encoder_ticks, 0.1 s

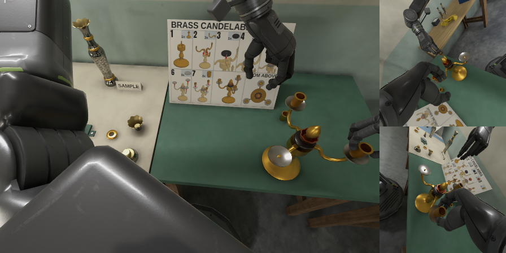R joints 98 56 -98 103 119 -58 -47, 436 -173 219, -1 1 -100, 9 100 1, 26, tips 14 26 124, 25 67 125, 6 67 125, -10 43 56, -22 42 51. L joints 123 43 -118 104 136 -50 -46, 426 98 294, 0 0 -100, -4 100 0, 36, tips 15 -21 124, 24 -73 126, 6 -72 125, -10 -40 66, -22 -39 59. Torso joints 296. Base. Head 35 57. Camera 68 40 612, 42 32 -85, 58 -82 -2
3166,2686,930,3217,3407,1383,1517,26,14,26,124,25,67,125,6,67,125,-10,43,56,-22,42,51,3448,2537,707,3230,3598,1474,1528,36,15,-21,124,24,-73,126,6,-72,125,-10,-40,66,-22,-39,59,296,0,0,2048,2450,2692

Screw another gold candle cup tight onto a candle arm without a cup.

3129,2591,974,3077,3508,1172,1183,25,14,27,124,24,66,125,6,67,125,-10,43,55,-21,41,52,3446,2539,710,3231,3595,1472,1531,36,15,-22,124,24,-73,126,6,-72,125,-10,-40,66,-22,-39,59,295,0,0,2048,2450,2692
